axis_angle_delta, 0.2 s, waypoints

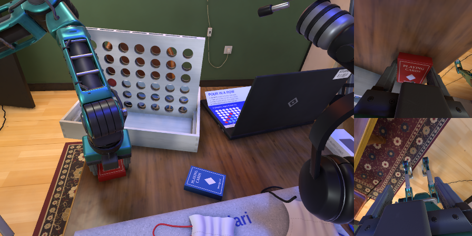R 347 15 205, 0 0 -100, 0 -100 0, 94. L 408 399 19, -28 19 -94, -56 -83 0, 65. Camera 750 167 454, -44 68 -58, 81 58 6

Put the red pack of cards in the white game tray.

right position: 0.0 0.0 0.0
left position: 0.0 0.0 0.4; rotation: -0.72 -0.68 0.14 0.1; gripper: 5.6
